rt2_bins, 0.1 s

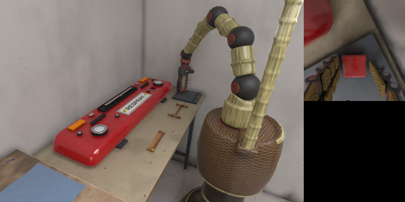R 461 -466 845, 0 0 -100, -45 -89 0, 58. Base. Camera 69 958 1471, 37 -81 -46, -90 -43 3

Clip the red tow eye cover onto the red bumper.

0 128 128 128 128 128 128 221 128 128 128
